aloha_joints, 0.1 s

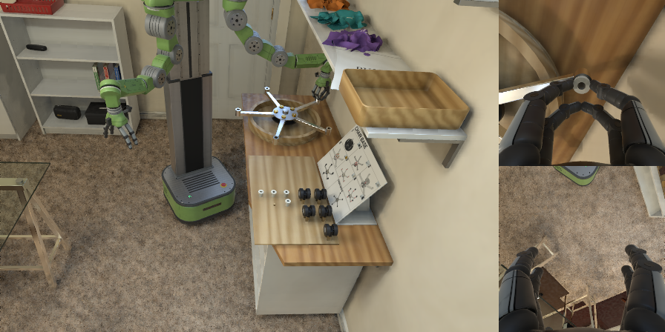R joints 52 -22 79 53 124 142 41, 326 -511 975, 0 0 -100, 86 52 0, 126, tips 18 -74 147, 18 74 147, -18 74 147, -18 -74 147. L joints 69 37 14 41 143 113 -23, 278 722 885, 0 -1 -100, 12 99 -1, 19, tips 19 17 146, 18 -18 147, -18 -6 142, -18 6 142. Torso joints 787. Base. Camera 1717 -709 1978, -63 42 -65, 50 86 7
[1.212, 0.647, 0.243, 0.719, 2.497, 1.974, -0.406, 0.15, 0.019, 0.017, 0.146, 0.018, -0.018, 0.147, -0.018, -0.006, 0.142, -0.018, 0.006, 0.142, 0.909, -0.375, 1.371, 0.926, 2.168, 2.485, 0.716, 1.00, 0.018, -0.074, 0.147, 0.018, 0.074, 0.147, -0.018, 0.074, 0.147, -0.018, -0.074, 0.147, 0.787, 0.000, 0.000, 0.000]

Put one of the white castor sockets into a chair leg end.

[1.213, 0.649, 0.242, 0.717, 2.498, 1.973, -0.406, 0.17, 0.019, 0.019, 0.146, 0.018, -0.019, 0.147, -0.018, -0.007, 0.142, -0.018, 0.006, 0.142, 0.908, -0.376, 1.371, 0.926, 2.168, 2.485, 0.716, 1.00, 0.018, -0.074, 0.147, 0.018, 0.074, 0.147, -0.018, 0.074, 0.147, -0.018, -0.074, 0.147, 0.787, 0.000, 0.000, 0.000]
